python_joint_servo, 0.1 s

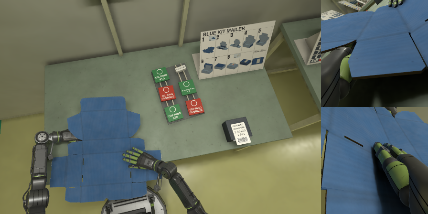R joints -11 38 -5 121 71 -53 -44, 365 -169 756, 22 26 -94, 50 80 34, 30, tips 55 104 75, 33 144 96, 11 154 100, -12 144 99, -40 123 85. L joints 50 18 -27 43 92 -85 -89, 563 123 768, 0 -40 -92, -1 92 -40, 31, tips 56 -104 75, 27 -146 93, 4 -153 102, -18 -145 98, -40 -123 85. Torso joints 357. Base. Camera 252 -264 1945, 33 -7 -94, -21 -98 0
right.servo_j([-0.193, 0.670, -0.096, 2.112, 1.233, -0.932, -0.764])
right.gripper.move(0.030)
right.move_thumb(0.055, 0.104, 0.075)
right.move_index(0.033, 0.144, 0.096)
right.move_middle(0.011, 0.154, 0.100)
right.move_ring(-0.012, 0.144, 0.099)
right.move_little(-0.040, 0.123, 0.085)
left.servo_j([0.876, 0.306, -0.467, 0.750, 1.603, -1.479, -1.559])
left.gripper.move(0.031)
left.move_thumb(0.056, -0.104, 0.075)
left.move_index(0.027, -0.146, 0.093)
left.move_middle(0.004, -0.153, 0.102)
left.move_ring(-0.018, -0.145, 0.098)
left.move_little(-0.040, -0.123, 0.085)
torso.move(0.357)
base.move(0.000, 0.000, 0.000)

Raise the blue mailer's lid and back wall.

right.servo_j([-0.049, 0.690, -0.184, 1.991, 1.203, -1.057, -0.727])
right.gripper.move(0.014)
right.move_thumb(0.056, 0.104, 0.075)
right.move_index(0.025, 0.121, 0.115)
right.move_middle(0.005, 0.127, 0.124)
right.move_ring(-0.018, 0.132, 0.110)
right.move_little(-0.040, 0.122, 0.086)
left.servo_j([0.891, 0.303, -0.466, 0.708, 1.605, -1.486, -1.594])
left.move_thumb(0.055, -0.104, 0.074)
left.move_index(0.029, -0.148, 0.091)
left.move_middle(0.004, -0.153, 0.101)
left.move_ring(-0.018, -0.144, 0.098)
